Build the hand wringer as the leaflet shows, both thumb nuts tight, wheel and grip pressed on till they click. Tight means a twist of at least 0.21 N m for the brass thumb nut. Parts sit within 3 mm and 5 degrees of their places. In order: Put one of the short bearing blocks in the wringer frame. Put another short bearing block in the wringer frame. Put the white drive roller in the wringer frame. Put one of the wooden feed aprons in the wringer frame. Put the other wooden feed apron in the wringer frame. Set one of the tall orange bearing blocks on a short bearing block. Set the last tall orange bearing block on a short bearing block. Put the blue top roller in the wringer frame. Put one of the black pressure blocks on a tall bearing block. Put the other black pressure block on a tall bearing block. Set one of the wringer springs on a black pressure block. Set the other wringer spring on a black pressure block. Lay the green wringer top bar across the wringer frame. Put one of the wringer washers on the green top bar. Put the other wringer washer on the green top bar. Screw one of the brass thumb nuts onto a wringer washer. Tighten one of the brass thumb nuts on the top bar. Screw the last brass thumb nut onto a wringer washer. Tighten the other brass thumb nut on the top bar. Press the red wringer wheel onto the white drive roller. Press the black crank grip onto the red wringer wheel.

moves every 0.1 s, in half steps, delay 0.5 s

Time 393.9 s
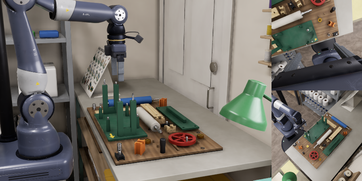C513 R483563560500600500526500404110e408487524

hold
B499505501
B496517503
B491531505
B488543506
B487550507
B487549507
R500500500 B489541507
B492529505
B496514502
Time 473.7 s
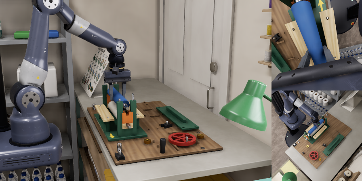C513 R479597603500600500404500471043e419490567

R498508499
R498502499
hold
hold
hold
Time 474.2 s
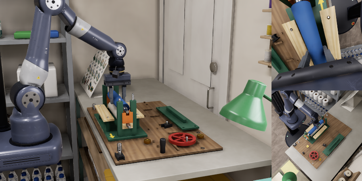C513 R479601603500600500404500471043e420491568

R499498497500500500510
R499498497500500500508
hold
hold
R498488499
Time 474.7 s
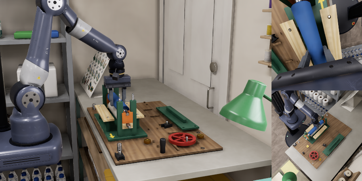C513 R479603603500600500404500471043e421491569

R498464499
R500444494500500500487
R501430485
R503430463
R505436427
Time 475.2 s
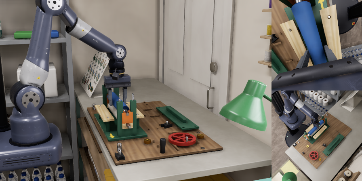C513 R479602603500600500404500471051e421491569

R506450400
R506468389500498500500
R507486386
R508498384
R508510384497498501500
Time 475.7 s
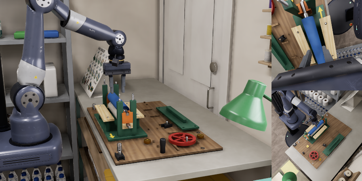C513 R480586597500600500404500471038e413489563

R506520383
R507532386
R508542388498498499500
R506554394
R506564402
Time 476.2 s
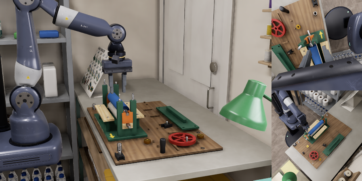C513 R482580567500600501405501470038e405487556

R506578413
R505590427
R503594444
R501586467
R500562483
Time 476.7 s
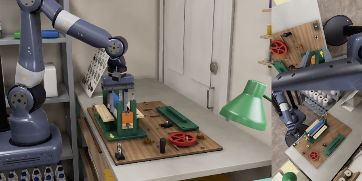C513 R484591537500600501405500469038e411488551

R500528494
hold
R499500502
hold
R498508499
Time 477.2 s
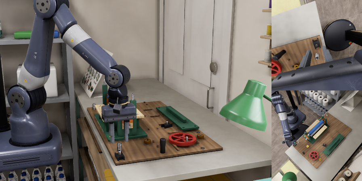C513 R485614522500600501405500469038e428493542

R498524499
R500536500
R500538500
R500532500
R500522500
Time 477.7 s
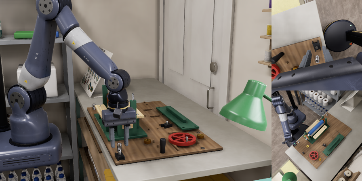C513 R485616521500600500405500469038e431494541

R500512500
hold
hold
R497498501500500500485
hold
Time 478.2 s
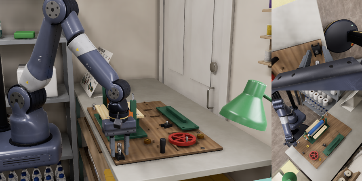C513 R485625521500600500405500469038e437498539

hold
hold
hold
hold
R500500500500500500497
hold
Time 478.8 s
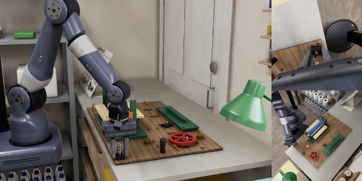C513 R485626521500600500405500469029e438498538

R502502501
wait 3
R499480502
R499454502
R499426502
R499410502500498500500
R499396508500490500500
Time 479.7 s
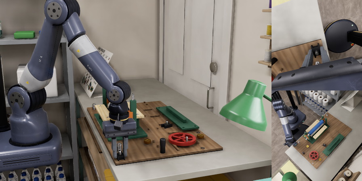C513 R485626522500600500405500469025e438498538

R501386515502482501500
R502384524502472501500
R505384534500462500500
R505394546500452500500
R505402561500442500500
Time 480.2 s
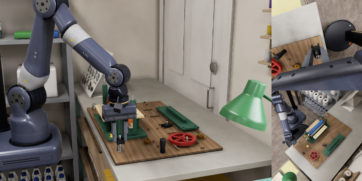C513 R485608522500600500406500467025e428493542

R508418577500428500500
R511434593500414500500
R513466605499404502500
R513498607499400502500
R511540593502408501500
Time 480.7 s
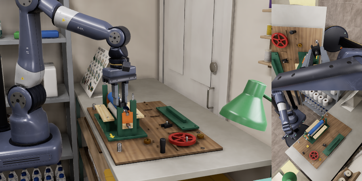C513 R487577532501600500423501437025e411488550

R509572580502418501500
R505584551502448501500
R502576524503476499500
R500546506501492498500
hold
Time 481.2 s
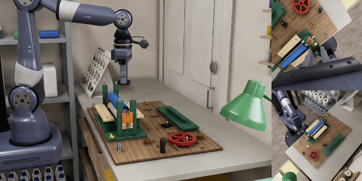C513 R490569560500600500505500400025e408487555

R500502500
hold
hold
R499504497502500501500
R499510497
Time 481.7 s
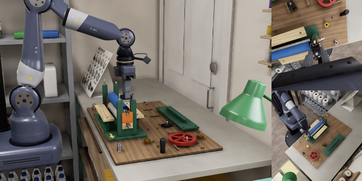C513 R490584568500600500530500405025e414488557

R500512500
R500514500
R498522499
R498530499
R500538500
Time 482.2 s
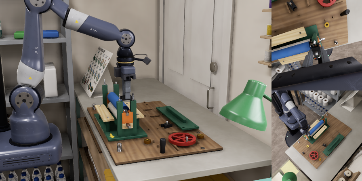C513 R490585568500600501530501404025e415488557

R500540500
R498530499
R498518499
R500508500
hold
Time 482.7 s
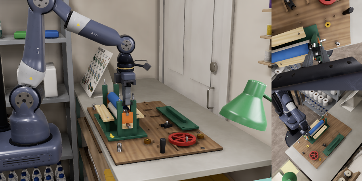C513 R490591568500600501530501404025e417489557

hold
R500500500500500500507
hold
hold
R499500497
R499488497
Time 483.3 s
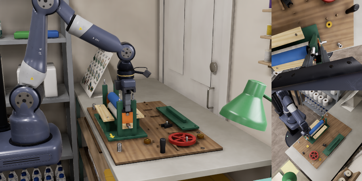C513 R490597568500600501529500404025e421490557

R498468499
R500448500
R504434501500498500503
R517426511503496497500
R539418527505492491500
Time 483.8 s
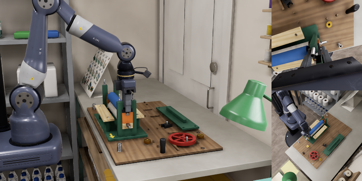C513 R490597568500600500530500404032e421490557

R559430543507486488500
R578454556510482484500
R586486561511482483500
R588514562509482482500
R583540560509484482500
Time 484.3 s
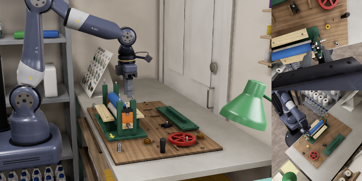C513 R493581570502600502532501405035e415489557

R575562552508486484500
R561578543507488486500
R551590535505490487500
R539598527504492489500
R527606518503494491500
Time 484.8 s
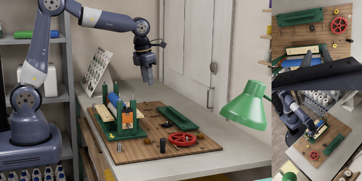C513 R515575586516598511547503412035e425491560

R517602511502496494500
R509588505
R501564503
R498526499
hold
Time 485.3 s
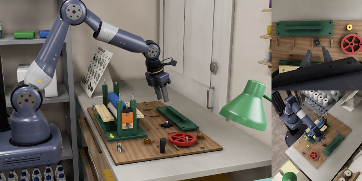C513 R530599596525595518556501417035e442500566

hold
hold
hold
hold
R497498497
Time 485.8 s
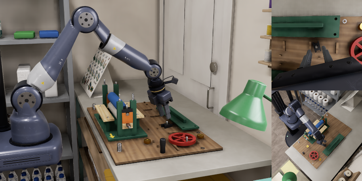C513 R532615598526595519557501418035e452507569

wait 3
R497514501
R499530502
R498538499
R498536499
R498526499
R498516499
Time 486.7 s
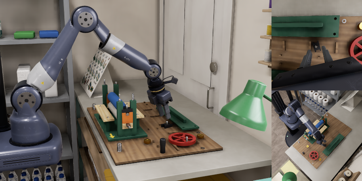C513 R532615597527595519557501418035e451507569

hold
hold
R499498497501500498487
hold
hold
